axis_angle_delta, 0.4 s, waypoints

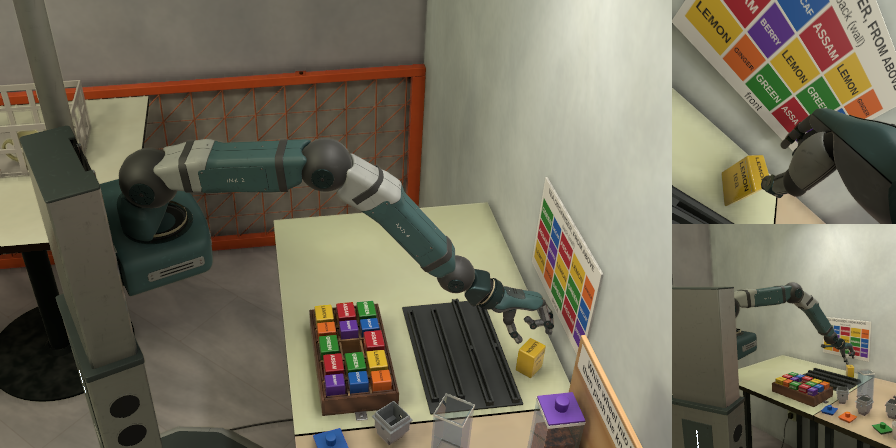R 713 -406 107, 23 -27 -93, 87 -38 32, 32, tips 15 13 124, 15 77 125, 6 43 74. Base. Camera -216 -1348 1356, 36 71 -60, 89 -46 -2

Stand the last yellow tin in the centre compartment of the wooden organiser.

position: -0.1 -0.2 0.2; rotation: 0.69 -0.43 -0.59 33.4; gripper: 3.2; thumb: 0.0 0.1 0.0; index: 0.0 0.2 0.0; middle: 0.0 0.0 0.0
base: 0.0 0.0 0.0
